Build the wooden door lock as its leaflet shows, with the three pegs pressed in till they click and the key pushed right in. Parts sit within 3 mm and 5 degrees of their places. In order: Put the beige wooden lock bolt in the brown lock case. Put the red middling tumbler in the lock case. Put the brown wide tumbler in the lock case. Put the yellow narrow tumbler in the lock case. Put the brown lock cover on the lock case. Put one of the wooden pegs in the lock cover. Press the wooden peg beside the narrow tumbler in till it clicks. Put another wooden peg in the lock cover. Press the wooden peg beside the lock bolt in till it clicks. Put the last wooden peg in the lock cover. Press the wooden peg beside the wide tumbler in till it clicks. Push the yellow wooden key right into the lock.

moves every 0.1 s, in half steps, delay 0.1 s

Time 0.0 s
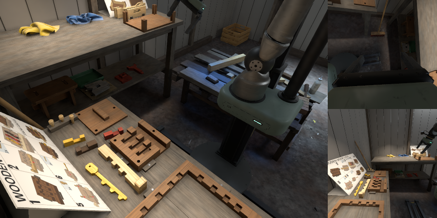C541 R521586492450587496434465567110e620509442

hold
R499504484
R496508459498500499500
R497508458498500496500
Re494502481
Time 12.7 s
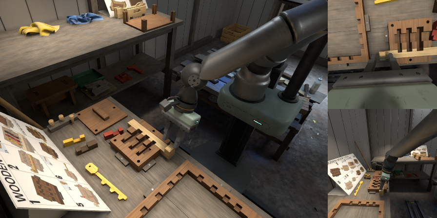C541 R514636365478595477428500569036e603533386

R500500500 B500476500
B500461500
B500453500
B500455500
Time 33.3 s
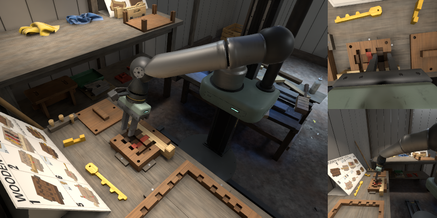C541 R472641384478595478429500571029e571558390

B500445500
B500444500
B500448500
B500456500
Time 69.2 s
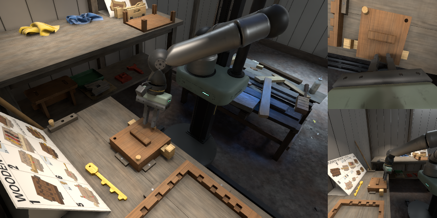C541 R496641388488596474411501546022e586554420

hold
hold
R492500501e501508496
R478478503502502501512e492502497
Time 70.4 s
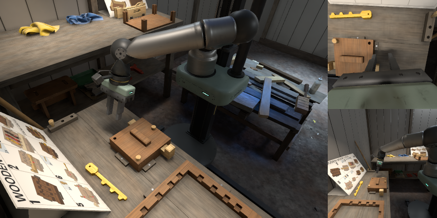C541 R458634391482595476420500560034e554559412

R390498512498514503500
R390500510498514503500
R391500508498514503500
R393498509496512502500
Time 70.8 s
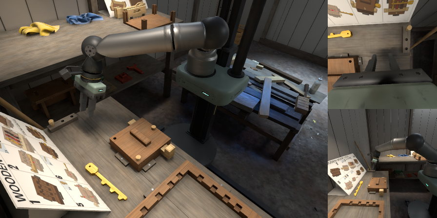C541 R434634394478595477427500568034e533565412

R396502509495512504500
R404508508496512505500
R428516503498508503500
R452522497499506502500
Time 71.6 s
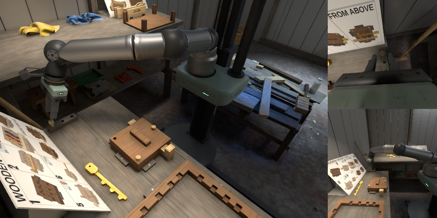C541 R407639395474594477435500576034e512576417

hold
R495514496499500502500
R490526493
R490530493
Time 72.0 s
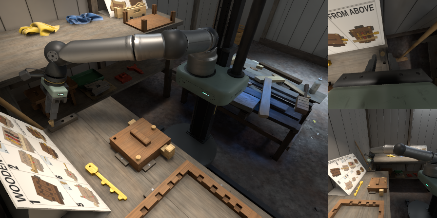C541 R406642394473593477435500576034e511577417

R494526495
R495520496
R495514496
hold
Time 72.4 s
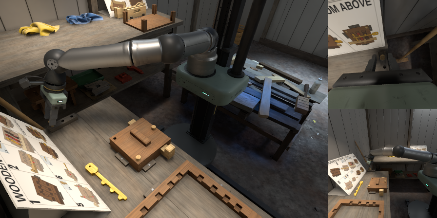C541 R405646393473593477435500576034e510580417

hold
hold
hold
R500500500500500500466
hold
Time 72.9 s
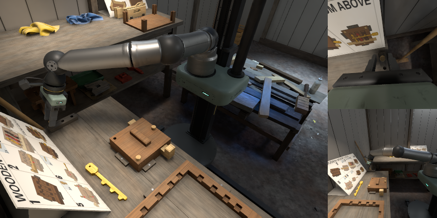C541 R405646393473593477435500576034e510580417

hold
hold
hold
hold
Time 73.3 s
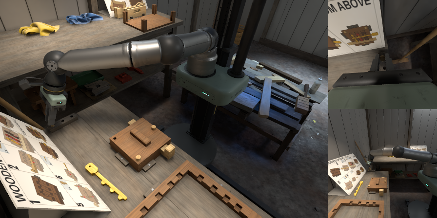C541 R404646393473593477435500576016e510580417

R504478498
R512456497500498500500
R538452489500496500500
R563460480500492500500
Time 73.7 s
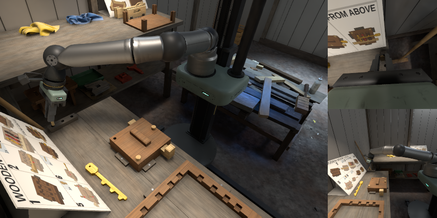C541 R408639392473593476434500575016e514575416

R581470473500490500500
R586478472501490498500e578474476
R589484472501490498500
R592486472501490498500
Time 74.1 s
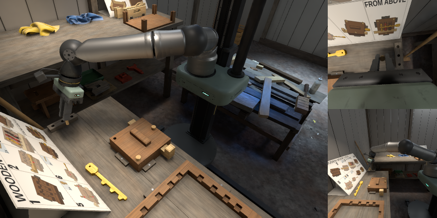C541 R430633385475593474427500569016e531569412

R595486471501490498500
R595488471501490498500
R592488472500490500500
R589490472500490500500
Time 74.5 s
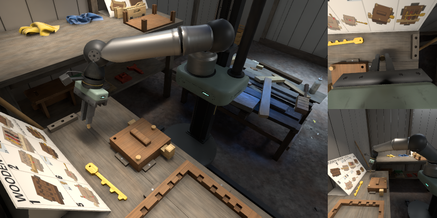C541 R451630379477593472422500563016e550562411

R586494472500490500500
R578500476501490498500
R555510484501494498500
R530518490500496500500
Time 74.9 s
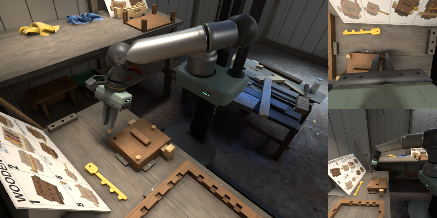C541 R465631375479593471419500558016e564560412

R512518494
R504512498
hold
R499502502
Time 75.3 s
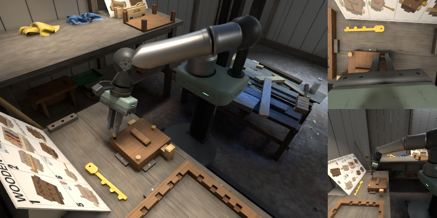C541 R466634374479593471418500558016e565561411

hold
hold
R498506499502500497500
R498514499504500495500
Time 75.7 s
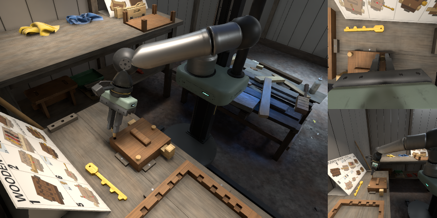C541 R466635374481594472418501558016e564561411

R498520499
R501522498
R500526500
R500526500
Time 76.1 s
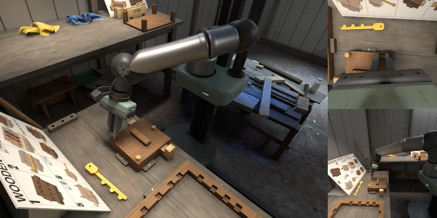C541 R466640374481594472418501558016e563563410

R500520500
R500516500500500500510
R500510500500500500506
hold
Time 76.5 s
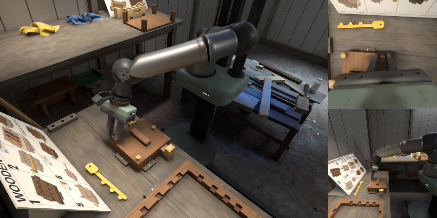C541 R466642374481594472418501558022e563564409

R500492500
R500482500
R503478500
R505480496
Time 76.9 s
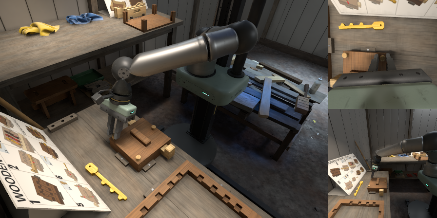C541 R466639374481594472418501558022e563563410

R510488490
R516498485
R514508488
R506516495
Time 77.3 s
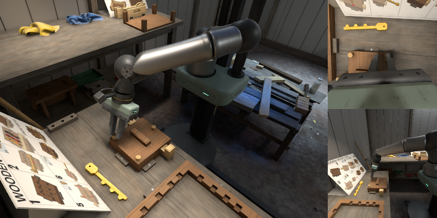C541 R469639371481594472418501558021e565563410

R500518500
R500522500
R500528500
R500528500e496518492
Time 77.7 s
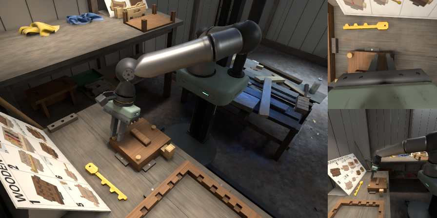C541 R469641371481594472418500558021e565564410

R500524500
hold
hold
R500502497502496497500
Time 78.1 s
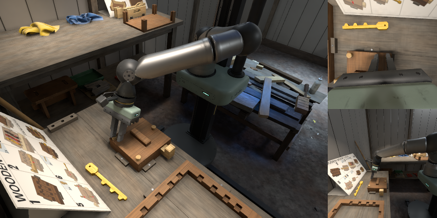C541 R469641371480594472418500557021e566565409

R495484494506486499522
R483478480513464502500
R475484471521440506500
R468500463525428506500
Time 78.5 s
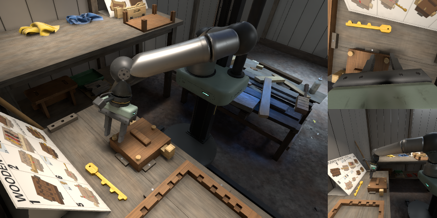C541 R465638366486597478404492526043e559565409

R469504464524426505500
R469508461522426504500
R468508463522426501500
R469508464518424499500
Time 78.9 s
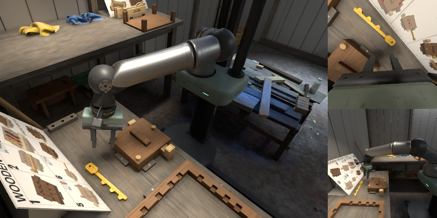C541 R459639359492599489404490474043e543572408

R469508464517424498500
R472512464516428495500
R474522468512436494500
R482530481506458495500
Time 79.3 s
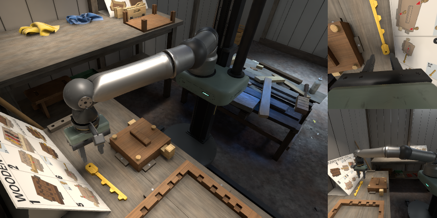C541 R452643351499600500434499424043e522582410

R493532490502482497500
R499526494
R501516498
hold
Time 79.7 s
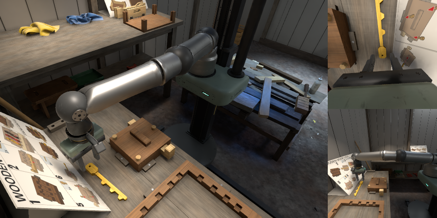C541 R452648350500600500438501422043e518587411

hold
hold
R500514500
R500528500499500502500
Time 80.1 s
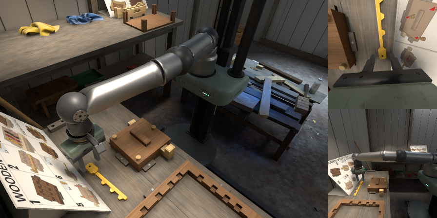C541 R452649350500600500438500422043e518587411

R500532500
R501526498
R500520500
R500514500
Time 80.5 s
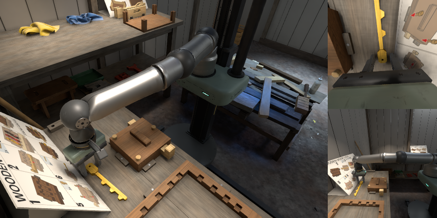C541 R452655350500600500438500422043e520590410

R500508500
hold
hold
hold
R501498498500500500460
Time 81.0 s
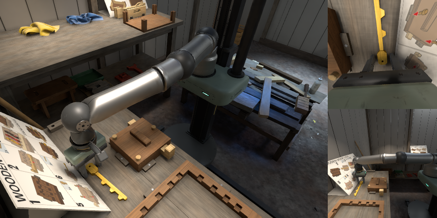C541 R452656350500600500438500422043e520590410

R500498500500500500460
R500500500500500500460
R500500500500500500490
R500500500500500500490
R500500500500500500490
hold
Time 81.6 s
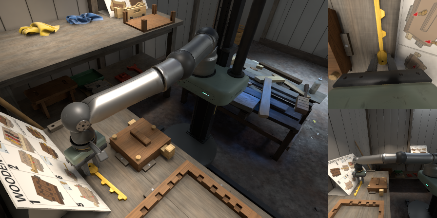C541 R452656350500600500438500422025e520590410

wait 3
R499476502
R500448507
R499432522
R495430539
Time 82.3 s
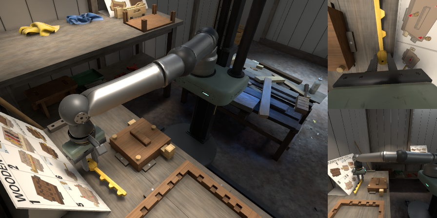C541 R452646352500600499438499422025e521584410

R491440561500502500500
R491454578500504500500
R491472591503504500500
R488484599503504500500
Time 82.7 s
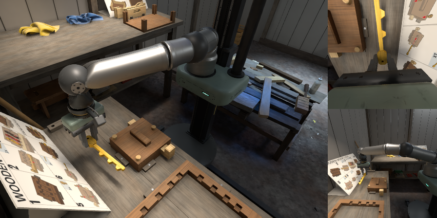C541 R449635371500600499436499423025e530572411

R487494600501504498500
R488498602500504500500
R487500603502504501500
R487502603503504500500
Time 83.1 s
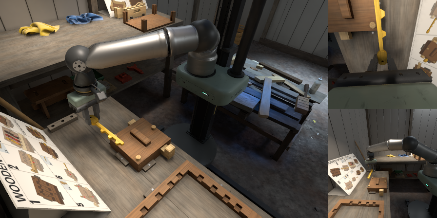C541 R446635394500600499433499425025e534564413

R488508599501504498500
R489516594500504500500
R491532581502504501500
R492546564
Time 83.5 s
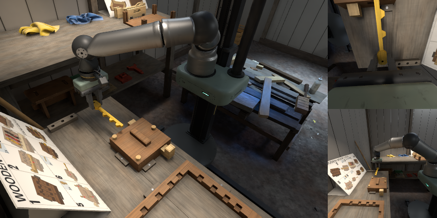C541 R444639412500600499431499427025e533561415

R495550536
R498544516
R500532503
R500518500
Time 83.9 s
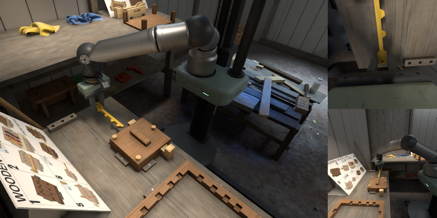C541 R444649417500600500431500427025e530564414

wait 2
R500500500
hold
R501500498
R506500495498502499500
R513500490500502497500
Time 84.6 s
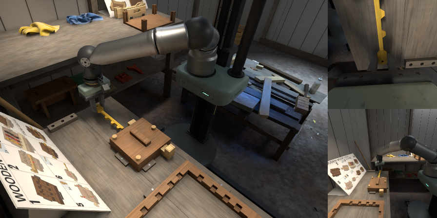C541 R444649417500600500431500427025e531564414

R516500485
R519500482
R525500476
R530498470
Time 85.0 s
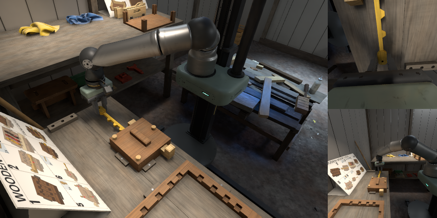C541 R449649412501600500431500428025e535564413

R533500467
R534500468
R535500467
R535500467
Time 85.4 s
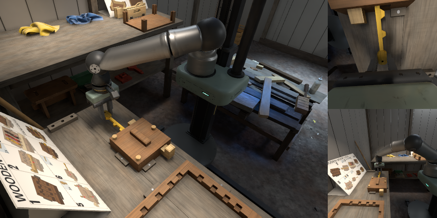C541 R456649405501600500431500428025e542564411

R533500467
R533500467
R534500468
R533500470
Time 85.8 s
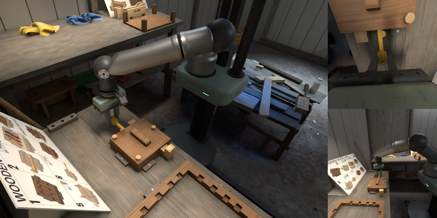C541 R464649398501600500431500428025e549564410

R529500472
R524500475
R519500482
R511500488
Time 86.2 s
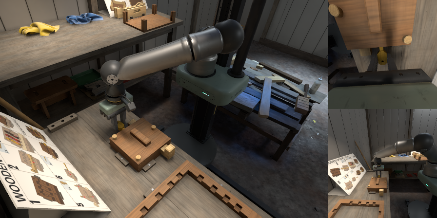C541 R469649393501600500431501428025e554564410

hold
R501500498
hold
hold
R500500500500500500510
